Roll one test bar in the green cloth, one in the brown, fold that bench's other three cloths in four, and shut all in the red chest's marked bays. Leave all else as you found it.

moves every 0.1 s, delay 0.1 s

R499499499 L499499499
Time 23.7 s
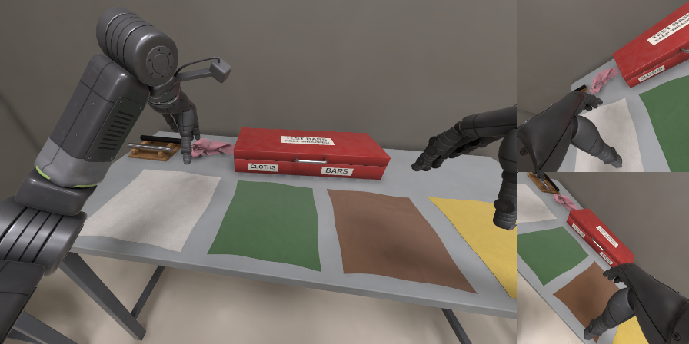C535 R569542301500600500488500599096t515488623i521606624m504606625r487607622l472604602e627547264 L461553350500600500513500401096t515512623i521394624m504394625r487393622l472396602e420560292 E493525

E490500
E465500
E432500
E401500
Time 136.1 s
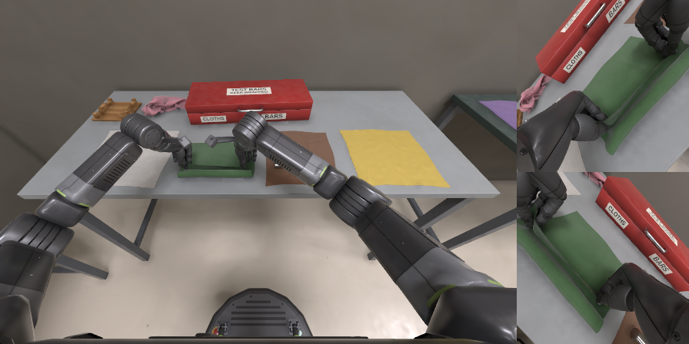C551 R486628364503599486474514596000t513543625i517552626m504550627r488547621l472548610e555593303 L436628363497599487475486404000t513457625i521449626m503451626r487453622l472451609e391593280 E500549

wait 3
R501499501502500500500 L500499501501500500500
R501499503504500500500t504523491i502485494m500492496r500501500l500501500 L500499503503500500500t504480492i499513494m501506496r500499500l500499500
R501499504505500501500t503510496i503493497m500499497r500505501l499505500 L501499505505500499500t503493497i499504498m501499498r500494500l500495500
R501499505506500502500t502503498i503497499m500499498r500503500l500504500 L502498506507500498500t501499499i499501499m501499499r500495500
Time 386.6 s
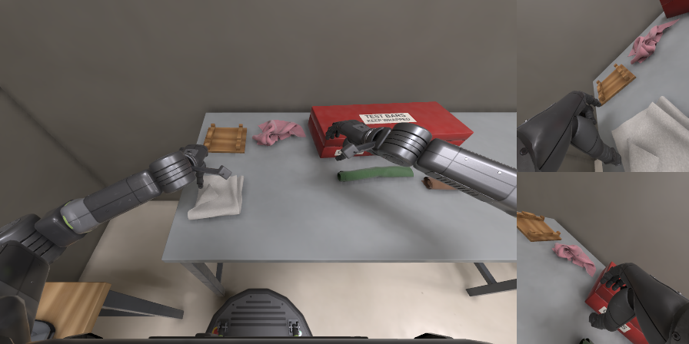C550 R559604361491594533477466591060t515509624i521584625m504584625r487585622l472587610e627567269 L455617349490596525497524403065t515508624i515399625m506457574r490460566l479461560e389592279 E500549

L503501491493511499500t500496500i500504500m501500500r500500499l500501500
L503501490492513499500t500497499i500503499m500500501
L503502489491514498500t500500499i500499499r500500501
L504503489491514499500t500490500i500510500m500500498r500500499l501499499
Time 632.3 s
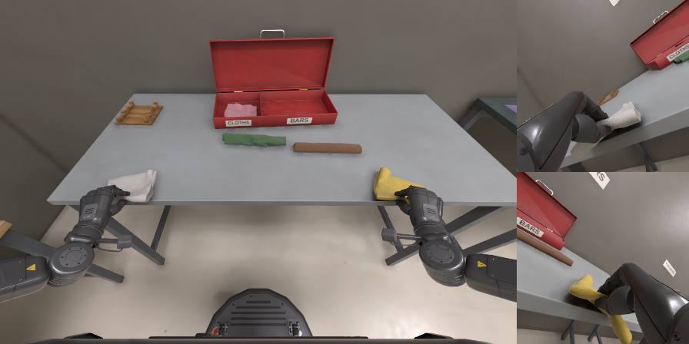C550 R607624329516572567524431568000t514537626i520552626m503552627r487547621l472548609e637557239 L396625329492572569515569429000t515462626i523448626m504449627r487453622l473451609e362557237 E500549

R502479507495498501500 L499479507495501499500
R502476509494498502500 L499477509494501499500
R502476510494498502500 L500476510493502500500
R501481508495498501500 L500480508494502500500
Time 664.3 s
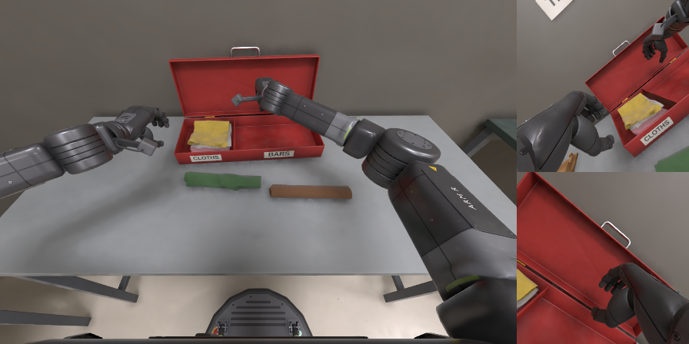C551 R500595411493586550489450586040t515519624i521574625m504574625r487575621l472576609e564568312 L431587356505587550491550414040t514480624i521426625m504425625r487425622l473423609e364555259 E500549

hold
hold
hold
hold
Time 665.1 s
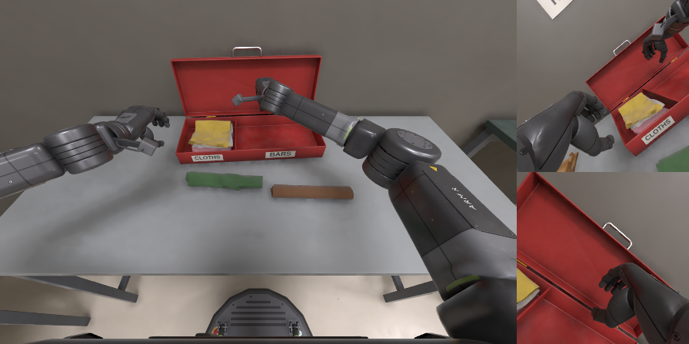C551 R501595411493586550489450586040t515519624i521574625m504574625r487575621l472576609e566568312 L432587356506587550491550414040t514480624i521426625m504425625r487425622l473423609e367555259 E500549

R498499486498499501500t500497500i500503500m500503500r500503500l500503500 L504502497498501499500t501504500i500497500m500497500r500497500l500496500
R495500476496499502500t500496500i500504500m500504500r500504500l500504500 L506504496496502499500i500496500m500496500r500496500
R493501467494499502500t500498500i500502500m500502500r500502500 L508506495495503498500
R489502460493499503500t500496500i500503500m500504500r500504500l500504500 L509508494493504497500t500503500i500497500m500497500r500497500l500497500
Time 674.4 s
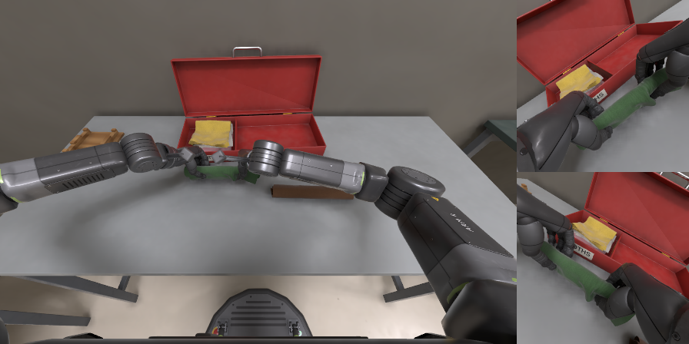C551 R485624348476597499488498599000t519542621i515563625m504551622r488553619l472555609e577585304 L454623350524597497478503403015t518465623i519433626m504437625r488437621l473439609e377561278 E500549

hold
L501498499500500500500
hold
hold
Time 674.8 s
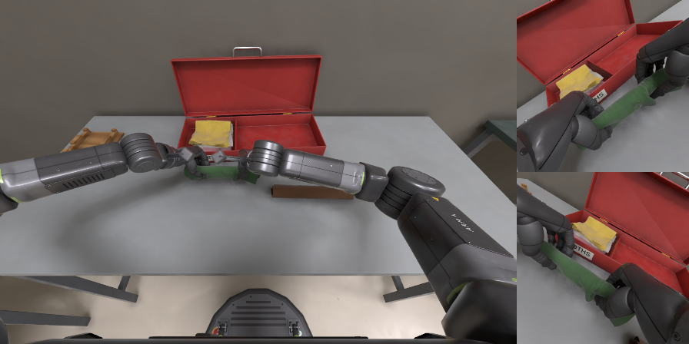C551 R485624348476597499488498599000t519542621i515563625m504551622r488553619l473554609e577585304 L454623350524597497478503403014t519464623i519433626m504437625r488437620l473439609e377561279 E500549

hold
hold
hold
hold
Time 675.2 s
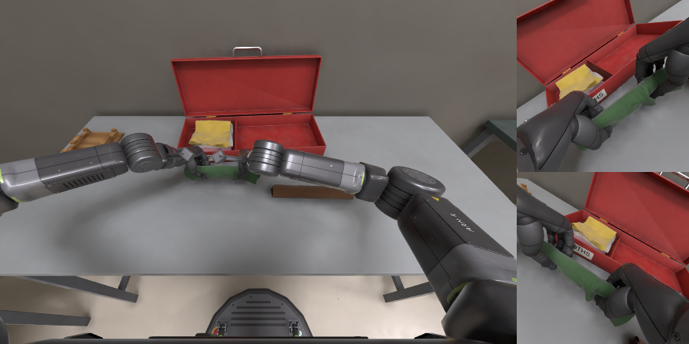C551 R485624348476597499488498599000t519542622i515563625m504551622r488553619l473554609e577585304 L454624350524597497478503403014t519464622i519433626m504437625r488437620l473439609e377561279 E500549

hold
hold
hold
Lt501468484i501524492
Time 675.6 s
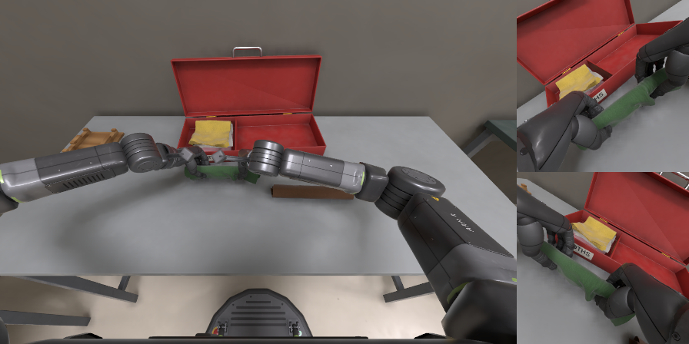C551 R485624348476597499488498599000t519542622i515563625m504551622r488553619l473554609e577585304 L454624350524597497478503403013t519463622i519433625m504437625r488438620l473439609e377561279 E500549

hold
hold
Lm501510496
hold
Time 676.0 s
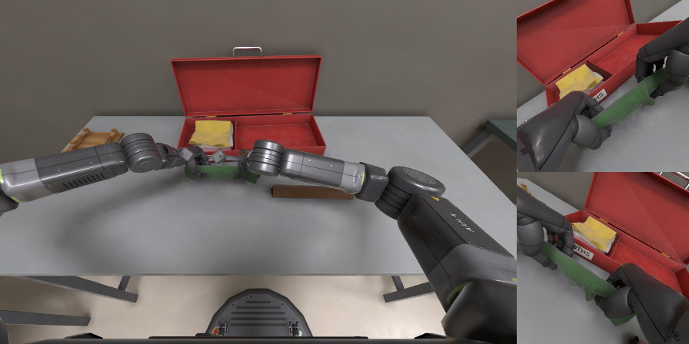C551 R485624348476597499488498599000t519543621i515563625m504551622r488553619l473554609e577585304 L454624350524597497478503403013t519463622i519433626m504437625r488438620l473439609e377561279 E500549

Ll500501500
hold
hold
hold
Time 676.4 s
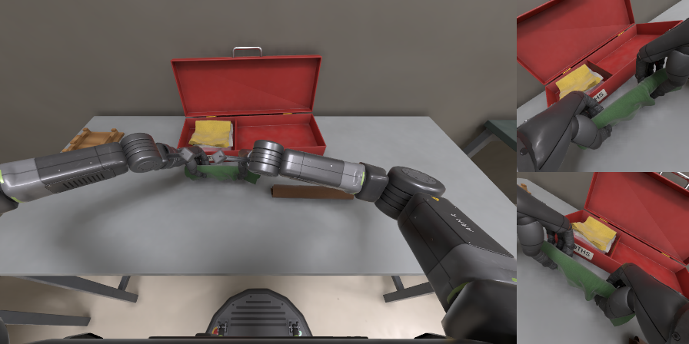C551 R485624348476597499488498599000t519543621i515563625m504551622r488553619l473554609e577585304 L454624350524597497478503403012t519462622i519433626m504438625r488438620l472440609e377561279 E500549

hold
hold
Lr500502500
hold
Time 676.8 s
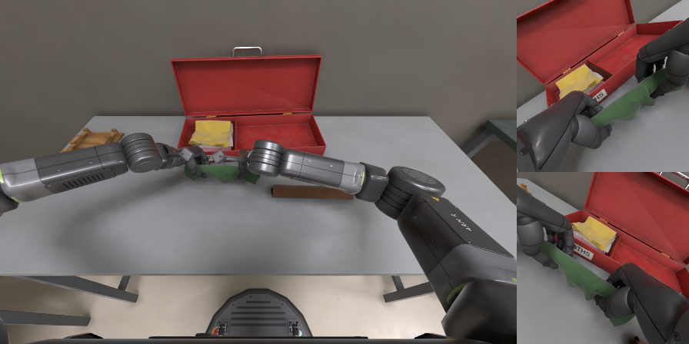C551 R485624348476597499488498599000t519543621i515563625m504551622r488553619l473554609e577585304 L454624350524597497478503403010t519461622i519433626m505439625r488438620l472440609e377561279 E500549

hold
Lr500502500
Lr500502500
Lr500502500
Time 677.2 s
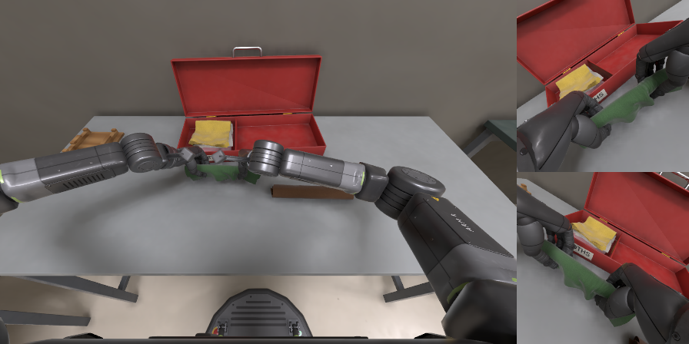C551 R485624348476597499488498599000t519543621i515563625m504551622r488553619l473554609e577585304 L454624350524597497478503403009t519460622i519434626m505440624r488440620l472440609e377561279 E500549

Lr500503499l500501500
hold
Li501524492
hold
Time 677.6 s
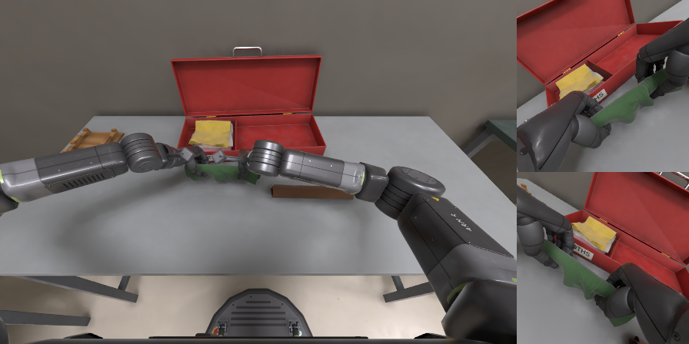C551 R485624348476597499488498599000t519543621i515563625m504551622r488553619l473554609e577585304 L454624350524597497478503403007t519459621i519434625m505441624r487442620l472441609e377561279 E500549

Lm500507497
R501497499 L501497498t501472485r501501500
R503492500 L503493498
R506486500501499500500 L506487499i498524491r500501500
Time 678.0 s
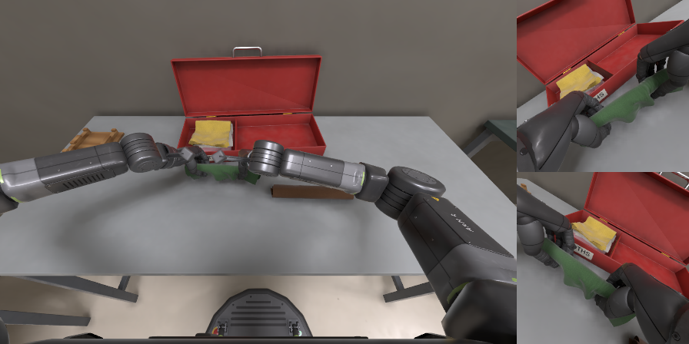C551 R485624348476597499488498599000t519543621i515562625m504551622r488553619l473554609e577585304 L454623350524597497478502402005t519458621i522434626m504443623r488443620l472441609e377561278 E500549

R511480501 L510479499501500500500t501472485m500505498
R514476501501498500500 L514474499501499500500r500501500
R516474502501498500500 L516474500501498500500
R518476503501498500500 L517477501501499500500r500501500l500501500
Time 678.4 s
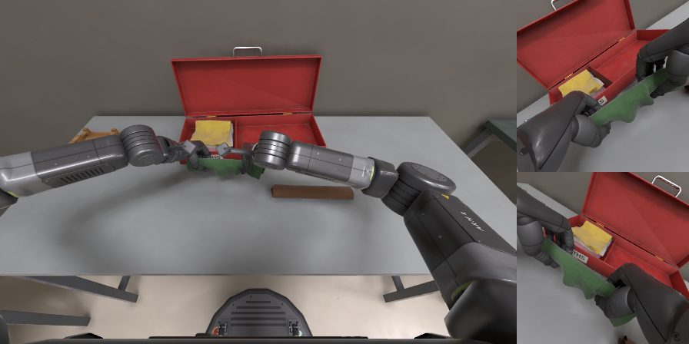C551 R489616348476597500486497599000t519543621i516562625m504551622r488553619l473554609e581582304 L458616351524597498480503402003t519457621i521435625m504445623r488444620l472441609e378559280 E500549

R520480504501498500500 L519481502502499500500
R522484506501498500500e519488496 L521485503r500501500e512493516
R525488508501498500500e521489494 L525488506501499501500r500501500
R528488510501498500500e523491492 L528488508501499500500
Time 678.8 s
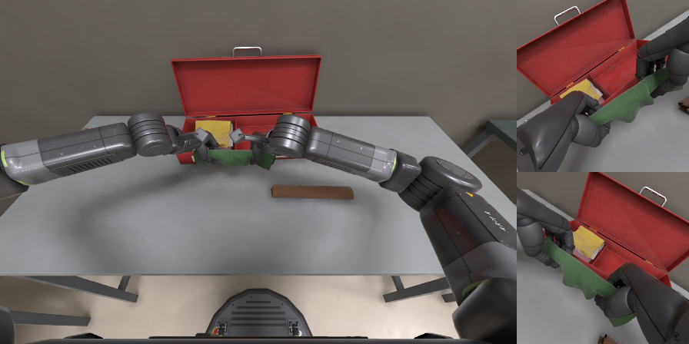C551 R497608351476597501484495599000t519542621i515562625m504551622r488553619l473554609e588577303 L465609352525597500482505402002t519457621i521435625m504445623r488445620l472442609e382557286 E500549

R530489512501498500500e523493490 L530489510502499500500r500501500
R530491513501498500500e521493490 L529491511502499500500
R528493515502498500500e519494490 L527492513502498500500r500501500
R525495516502498500500e515496492 L524494513
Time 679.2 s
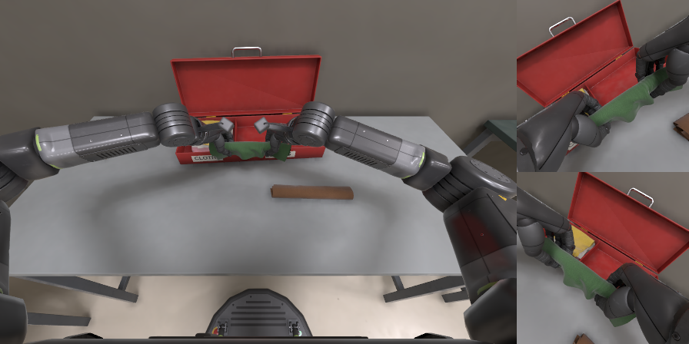C551 R509605356476597502481494598000t519543621i515562625m504551622r488553619l473554609e597574299 L477605357524597502484506401002t519457621i521435625m504445623r488446620l472442609e391556295 E500549

R523496518501498500500e511496494 L522495515502499500500
R522497519501498500500e508497495 L521497517502498500500r500502500
R521498522502498500500e505498497 L520498520502498500500
R520499525502498500500e503497499 L519499522502498500500
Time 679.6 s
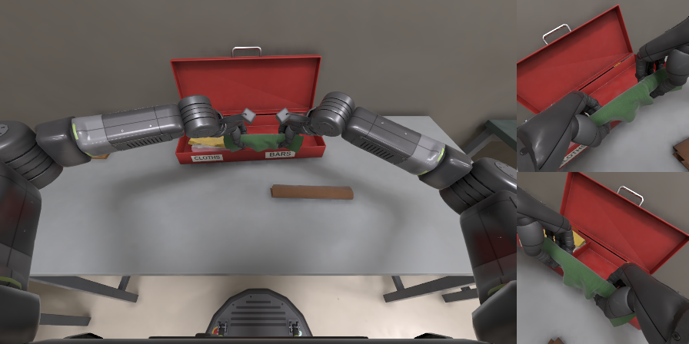C551 R519604364476597503478492597000t519543621i515562625m504551622r488553619l473554609e602572296 L488604364524597505488508401002t519457621i521435625m504445623r488446620l472442609e401556302 E500549

R519498527502497500500e500496501 L519498524502498500500
R518498528e497497503 L517498526502498500500
R516498529502498500500e493498506 L515499527502499500500r500501500
R513499529502498500500e490499507 L512499527502499500500
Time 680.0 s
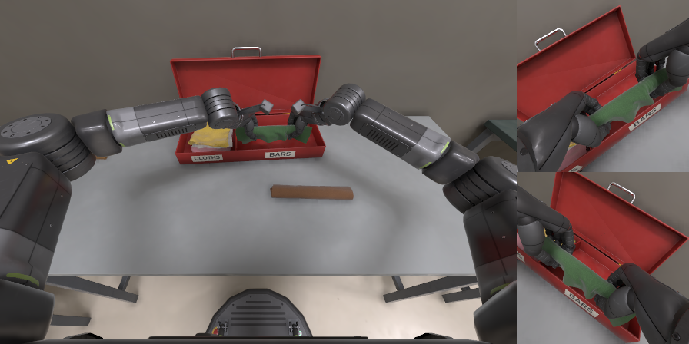C551 R527604376476597504475490596000t519543621i515562625m504551622r488553619l473554609e602571297 L496604375524597507491510401002t519457621i521435625m504445622r488447621l472442609e412557308 E500549

R509498527e488498508 L508498526503499500500
R506499525502499500500e486499509 L505499524r500499500
R502500524e483500510 L501501524502500500500i499524492
R500501524502500500500e481499511 L499501524503500500500r500500499
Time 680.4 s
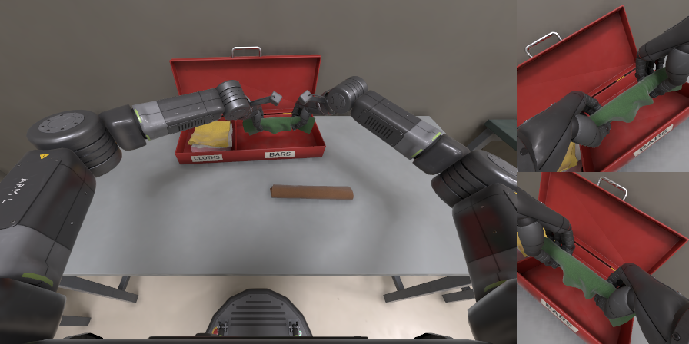C551 R532605389475597505473488595000t519542621i515562625m504551622r488553619l473554609e597570300 L500605387523597510492512401002t519457621i521435625m504446622r488446621l472442609e422557311 E500549

R499503524502500500500e479500511 L498503524r500502499
R499505524502500500500e477500511 L498505524502500500500r501503499
R499506523502500500500 L498506523502500500500
R500507521502500500500 L498507521502500500500
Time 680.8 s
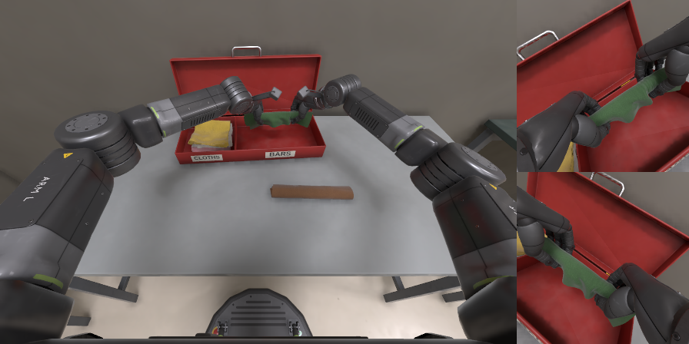C551 R532607400475597507473486595000t519543621i515562625m504551622r488553619l473554609e588570304 L501608398523597512493514401002t518457621i519435625m504445622r488447620l472442609e430559312 E500549

R500507517 L498508518502500500500
R499508513502501500500 L498509514
R499511510 L498511510
R499514507 L498514508
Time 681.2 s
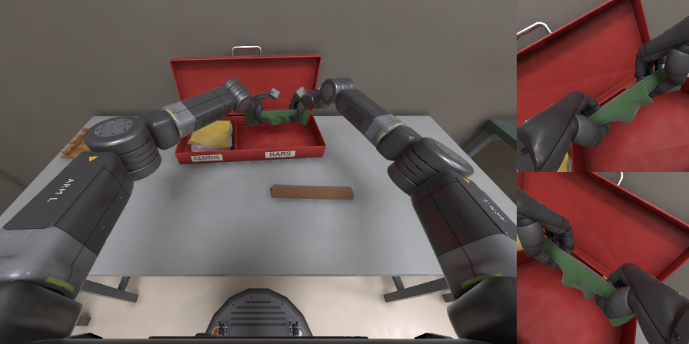C551 R532612409475596509473484595000t519543621i516562625m504551622r488553619l473554609e578571308 L501612406523596513492515401002t518457621i519435625m504446622r488447620l472442609e439562313 E500549

R499513505 L498514505501500500500
R499510503 L498511503
R500504500 L498504501
R500499498 L498500498
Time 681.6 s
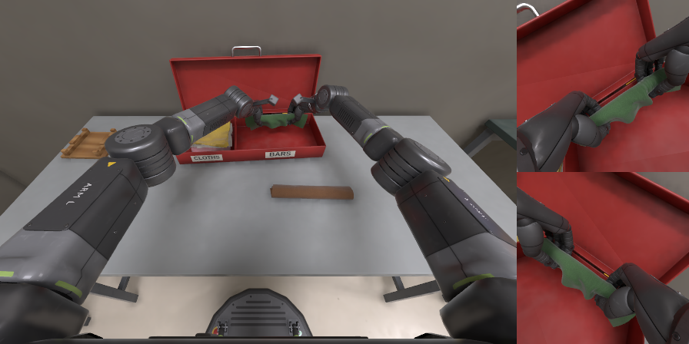C551 R531619412475596509473484595000t519543621i516562625m504551622r488553619l473554609e571572309 L500619410523596514492516402002t518457621i519435625m504446622r488447620l472442609e445566312 E500549

hold
hold
hold
R500502497499500500500 L498502497
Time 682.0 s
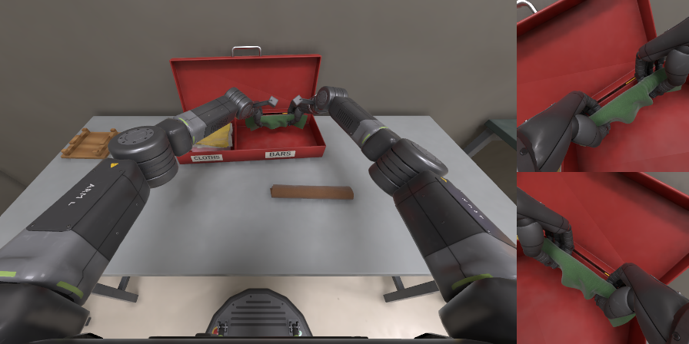C551 R531619412475596509473484595000t519543621i516562625m504551622r488553619l473554609e571573309 L500619410523596514492516402001t518457621i519435625m504446622r488447620l472442609e445567312 E500549

R500507496 L499507497499500500500
R500510495498500499500 L499511496498500500500
R500510495498499499500 L499510495497500500500
R500508494498499500500 L498508494
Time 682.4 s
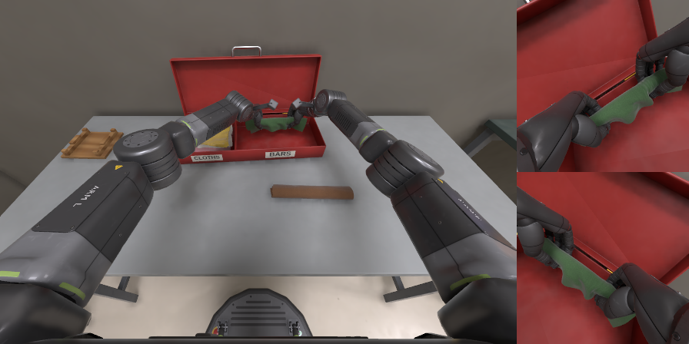C551 R532623412475597508474486595000t519543621i516562625m504551622r488553619l473554609e569574309 L501623410523596512492514401002t518457621i519435625m504446622r488447620l472442609e447568312 E500549

R500506492498500500500 L499506492498500500500
R500504491498500500500 L499504491498500500500
R501503490498500499500 L499502491
R500501491 L499501492499500500500
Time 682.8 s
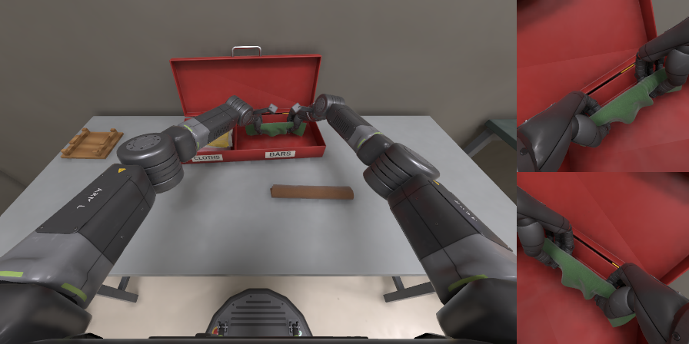C551 R532627410475597504473489596000t519543621i516562625m504551622r488553619l473554609e569575309 L501627407523597509493511401002t518457621i519436625m504446622r488447620l472442609e447570311 E500549

R500501494499500500500i504477492 L498500493t501475487i501523493
R500500496t499521490i504479493m501500500r500501501l500502500 L499499496t501478489i501521493m500502499r500501500
Rt497504499i504489497m500506502r500506502l499506500 L499500497t501480491i501520494m500501500
Rt495491502i503497499m500510503r500507502l500506500 Lt500486494i501517495m500499500r499498500l500499500
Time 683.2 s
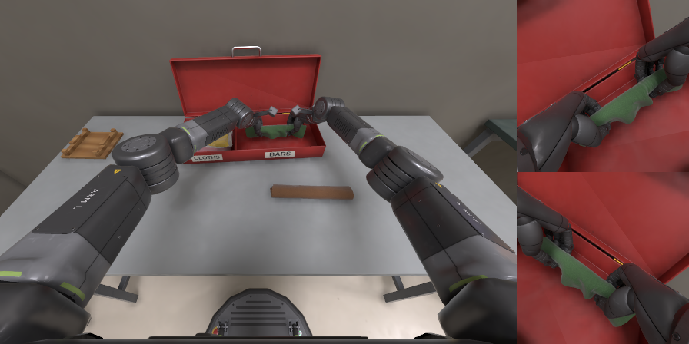C551 R532629408476597503473491596000t520543621i518562626m504551622r488553619l473555609e571576308 L501628406523597508493510401002t518457621i519435625m504446622r488447620l472442609e445571311 E500549

Rt495490503i502499500m499509503r499508502l500507500 L499500498499500499500t498500500i501508498m500495501r499494501l500495500
Rt495490501i501503500m499510502r499512502l500507500 Lt497511503i501501500m500491503r499491501l500492500
R499499499i501502500l500505500 L499499499t497511502i501501500r500492502l500494500
R499499499499500500500t496491500i501503499m500509500r500507500l500506500 L499499499499501500500t497512501i501497500m500490502r500486502l500494500
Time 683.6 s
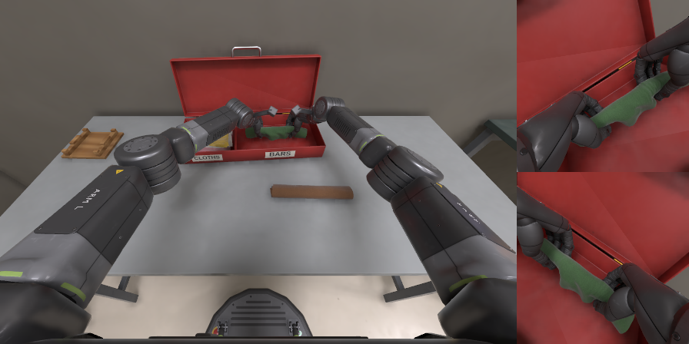C551 R532628408476597503473491596016t516532624i521564626m504561625r487562621l473564609e571576309 L500629406524597507493509401010t517464623i520436625m504441623r488444620l472437609e446571312 E500549

Ri501500499m500503500r500501500l500503500 Lt498508501i501501500m500493502r500491501l500498500
R500499498499499500500t497491500i500502499m500504500r500503500l500505500 L500500498t498511500i500498499m500490500r500488501l500495500
Rt498491500i500501499l500504500 Lt498508500i500501499m500494500r500497500l500497500
R500499498500500500500t499489500i500505499m500505500r500506500l500506500 L499500498t498512500i500495499m500491500r500496500l500493500
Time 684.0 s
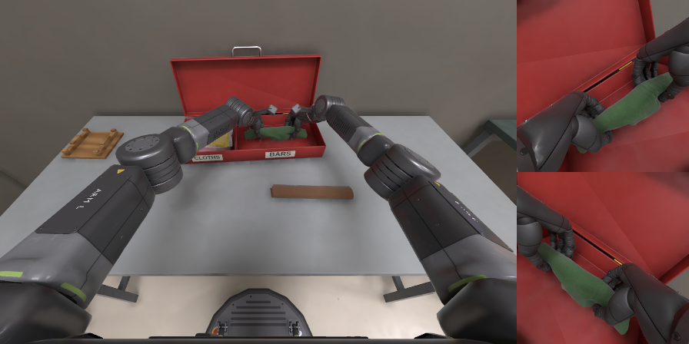C551 R532628408476597501473492596029t514525624i522569625m504568625r487568622l472569609e569575309 L501628406524597506492508401027t515474624i521432626m504432626r488430622l472432609e447571312 E500549

Rt499490500i500504500 L499500498t499511500m500497500
Rt500493500l500503500 Lm499500500
Rt500492500i499503501m500504500r500504500l500505500 Lt499509500i500496500m500499500r500497500l500496500
Rt501493500r500504500 Lt499508500r500497500l500496500
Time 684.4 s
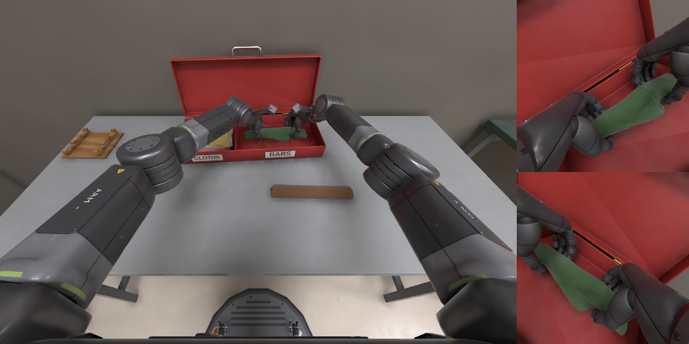C551 R532628408476597501473492596043t513516624i522574625m504573625r487573622l472575609e569575309 L501628406524597506492508401042t514483624i521427625m504425625r488426622l472425609e447571312 E500549

R499499498t501493500i500504500m500504500r500504500l500504500 L499499498t500508500i500496500m500496500r500496500l500495500
Rt501493500i500505500m500505500r500505500l500504500 Lt500509500i500495500m500495500r500495500l500495500
Lt500506500
Rt501497501
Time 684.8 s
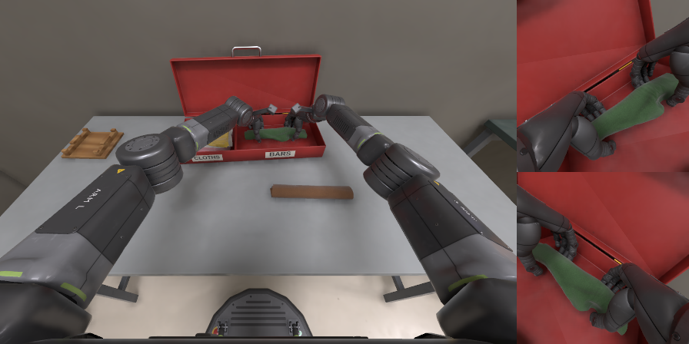C551 R532628408476597501473492596054t514510624i521578625m504578625r487579622l472581609e569575309 L500628406524597506492508401054t514491624i521422625m504421626r488422622l472419609e447571312 E500549

Rt500499501 Lt500501501
R500499498t500500501 Lt500499501
Rt500501500 L500500498t500498501
Rt500502500 L500500498t501497500
Rt500502500 Lt501496500
R499498499i500499500m500499500r500498500l500499500 L500499499t501499500i499501500m500501500
R499493499t500507500i500496500m500498500r500494500l500494500 L500494499t501491499i499504500m500502499
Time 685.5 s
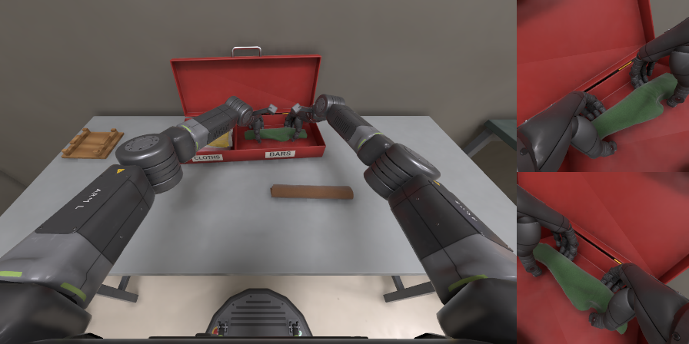C551 R532628408476597501473493596056t515509624i521580626m504581625r487581622l472582609e569575310 L501628406524597506492508401056t515491625i522420625m504419626r488419622l472417609e447570312 E500549

R499485499t500503500i500501500m500501500r500501500l500501500 L500486499t500497500i500499501m500499500r500499500l501499500
R500476498 L499476498i500498500e493486503
R499470496l500505500 L499470496i500497500
R499469496t500499500 L499470496
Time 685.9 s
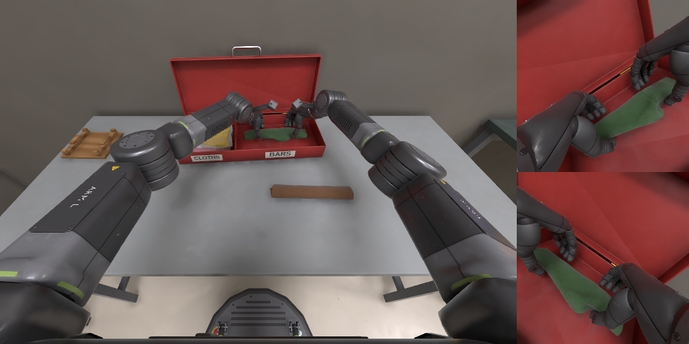C551 R532623408476597501473492596052t515514625i521580626m504581625r487580622l472582610e572574309 L501623406524597506492508401052t515487624i521420626m504419625r488419622l473417609e444568312 E500549

R500472496t500498500i500502500m500502500r500502500l500502500 L500473496t500502500i500498500m500498500r500498500l500498500
R502477493t500498500e513490499 L503477493
R505481488500501501500t500497500i500502500m500502500r500503500l501502500 L505481488499501499500t500503500i500498500m500498500r500497500l500498500
R508483480499501502500i500502500 L510483480499502498500i500498500
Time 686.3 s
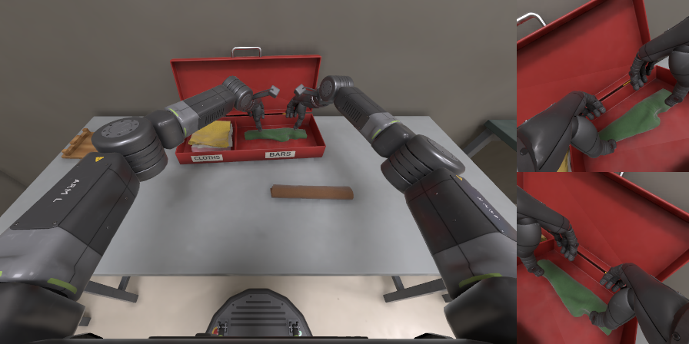C551 R532612407476597501473492596056t515512625i521582626m504583625r487583622l472585609e577569309 L501612405524597506492508401056t515488625i521418625m504417625r487417622l473415609e440562313 E500549

R511484473499501502500t500497500i500502500m500502500r500502500l500502500 L514484474500503498500t500502500i500498500m500498500r500498500l500498500
R513486467499501502500i500502500r500502500 L516486469500504498500t500502500i500498500m500498500r500498500e484491499
R515488464499502502500t500497500i500503500m500503500r500502500l500502500 L517487466499504498500t500502500i500498500m500497500r500498500l500498500
R515491464r500502500 L517491466499503499500t500502500i500498500r500498500
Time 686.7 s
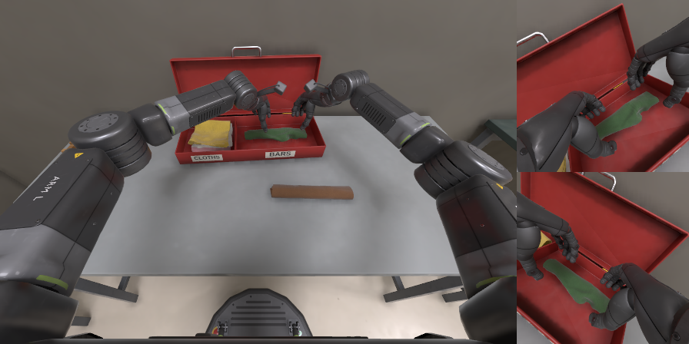C551 R537605396473596501475492597061t515509625i521585626m503585625r487585622l472588609e592569303 L507605394527596505488508401061t515491625i521416625m504415625r487415622l473412609e433558313 E500549

R514495464499501501500t500498500i500502500m501503500r500502500l500502499 L516494465499503499500t500503500i500497500m500498500r500498500l500498500
R513498462498501501500e530499476 L514498464499503499500r500498500
R513500459498502500500t500498500i500502500m500502500r500502500l500502499e530498474 L514501461499503500500t500502500i500498500m500498500r500498500l500498499
R513503455499502500500e530499470 L515503457498502500500
